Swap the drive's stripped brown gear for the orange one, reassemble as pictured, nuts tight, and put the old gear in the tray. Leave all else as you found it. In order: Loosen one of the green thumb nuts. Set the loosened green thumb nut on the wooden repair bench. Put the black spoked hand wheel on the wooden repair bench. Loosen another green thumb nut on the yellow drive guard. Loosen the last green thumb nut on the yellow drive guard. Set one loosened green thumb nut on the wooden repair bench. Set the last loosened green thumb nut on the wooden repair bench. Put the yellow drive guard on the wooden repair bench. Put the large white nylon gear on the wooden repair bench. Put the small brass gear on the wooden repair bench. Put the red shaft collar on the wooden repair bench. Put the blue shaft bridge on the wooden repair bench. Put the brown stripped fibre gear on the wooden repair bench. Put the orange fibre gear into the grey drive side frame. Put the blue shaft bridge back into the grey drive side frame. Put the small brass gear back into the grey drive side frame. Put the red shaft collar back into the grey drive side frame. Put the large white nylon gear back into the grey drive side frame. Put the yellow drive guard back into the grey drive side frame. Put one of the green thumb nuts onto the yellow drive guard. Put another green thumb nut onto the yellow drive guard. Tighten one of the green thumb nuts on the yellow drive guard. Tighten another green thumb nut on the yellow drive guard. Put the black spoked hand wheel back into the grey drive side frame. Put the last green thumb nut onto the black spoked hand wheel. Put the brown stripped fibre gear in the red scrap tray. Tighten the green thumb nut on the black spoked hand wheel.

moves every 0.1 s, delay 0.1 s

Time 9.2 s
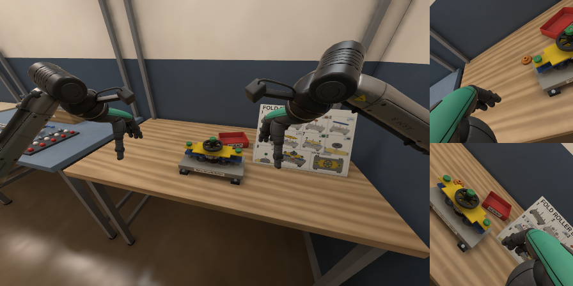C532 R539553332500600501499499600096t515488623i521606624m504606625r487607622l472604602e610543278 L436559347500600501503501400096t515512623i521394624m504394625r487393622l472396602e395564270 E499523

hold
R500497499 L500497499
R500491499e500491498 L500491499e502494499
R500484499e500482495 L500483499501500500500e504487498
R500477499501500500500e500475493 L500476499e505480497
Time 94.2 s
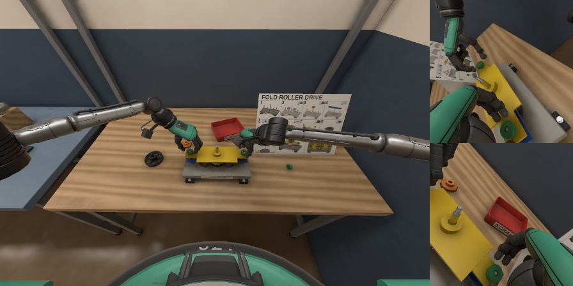C548 R533616346500600500483500598036t515521624i524572626m506572625r490541566l479539560e612546282 L474617347499600500402499518035t515478624i524428625m506428625r490460566l479461560e401548289 E500547

R500500501500558499500e462516529 L500500500500557500500
R499500500500558499500 L500499500499557501500
R499499499500557499500 L500499500500557501500e555495523
R500500498499557498500e454515521 L500500500500557501500
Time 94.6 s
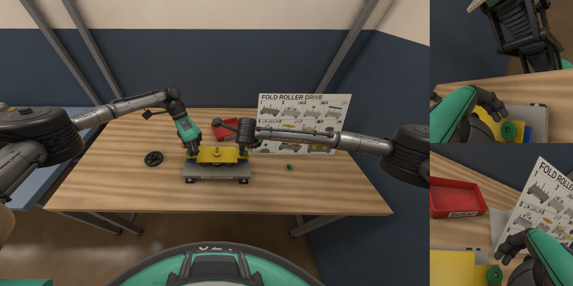C548 R533615347499600501561500579036t515521624i524572626m506572625r490541566l479539560e598553292 L475617347501600500446500584035t515478624i524428625m506428625r490460566l479461560e420550300 E500547

R500503498499548498500e461503519 L500502500500548502500
R499508498499528499500 L500508500500528502500
R500510499499511499500e489500505 L499511500500511502500
R500506499 L499506500500503501500
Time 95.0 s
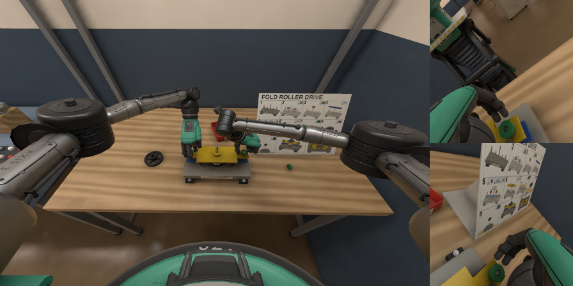C548 R533618347500600501594500535036t515521624i524572626m506572625r490541566l479539560e584557299 L475619347501600500498500600035t515478624i524428625m506428625r490460566l479461560e436548305 E500547

hold
R500500499
hold
Rt500505500i499494500m500495500 Lt500495500i500505500m500505500
hold
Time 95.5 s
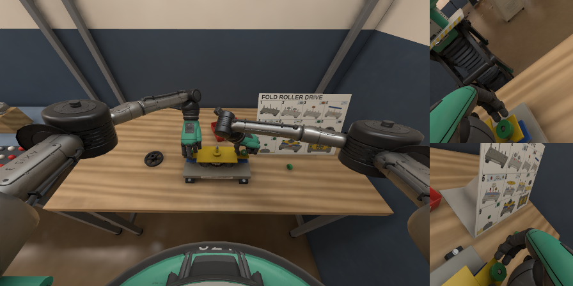C548 R533619347500600500594500535036t515521624i524572626m506572625r490541566l479539560e583557299 L474620347500600500499500600035t515478624i524428625m506428625r490460566l479461560e437549305 E500547

Rt500505500i500493500m500495500 Lt500495500i500505500m500505500
Rt500504500i500493500m500495500 Lt500496500i500505500m500505500
Rt500504500i500494500m500495500 Lt500496500i500505500m500505500
Rt500504500i500498499m500497500 Lt500501500i500505500m500505500
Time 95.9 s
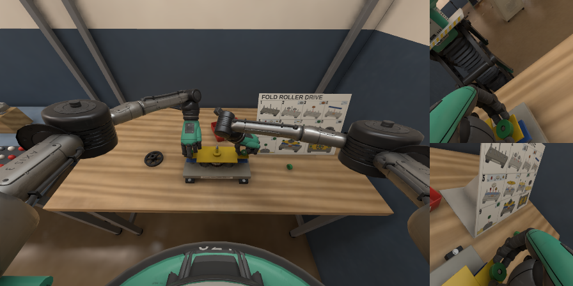C548 R533619346500600500594500535024t515527624i524565626m506566626r490541566l479539560e583557299 L474620347500600500499500600023t515473625i524435625m506434626r490460566l479461560e437549305 E500547

Rt500505498i499496498m500497498r500500499 Lt500497499i499501499m500502499
Rt501512496i499493497m500495497r500500497l501501498 Lt500490498i499504499m500504498r500500498l500500498
Rt501517495i498489497m500492496 Lt501483496i499506498m500506497r500500497
Rr500500497l501500497 Lt501482495i499508498m499508497l500500497
R499499500500491500500r500500497l501500497 L500500499500490500500t502482494i499509497m499510496r500500497
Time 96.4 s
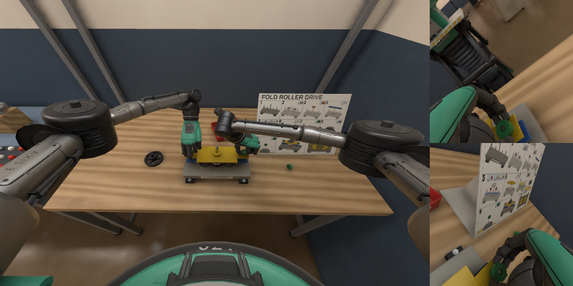C548 R533619346500600500594500535021t516528624i524564625m506565625r490541564l479539558e583557299 L474620347500600500499500600021t515471624i524436625m507435626r490460564l479460558e437549305 E500547

R500499500500470500500i499491497 L500500499501470500500t501483495r500500497l501500498
R500500499500453500500r500500497l500500498e535483488 L500500499501453500500i498509497l501499498e462504491
R500499499500446500500r500500497l500500498 L500500499500446500500m500509497r500500497l501499498
R500500499500445501500 L500500500500445500500e449502481
